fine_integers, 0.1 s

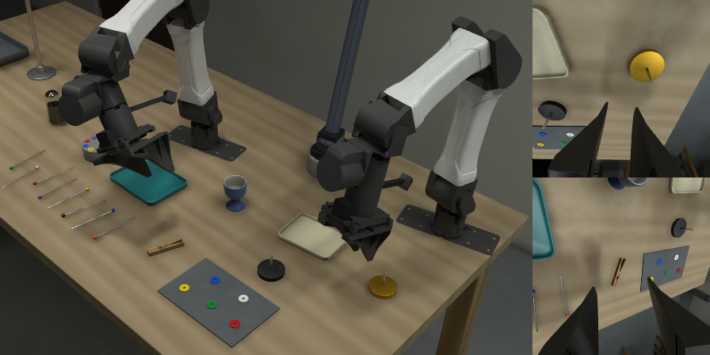R 349 -196 935, 8 48 -88, -4 88 48, 62. L 297 216 883, 25 -4 -97, 37 93 5, 32. Camera 1159 529 1687, -70 -42 -59, -52 85 1
34928,-19638,93482,-262,29579,7507,6200,29678,21585,88260,5485,28368,78,3200

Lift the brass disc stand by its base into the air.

34930,-19642,93483,-259,29599,7505,6200,28357,23450,88309,5468,28361,109,3200
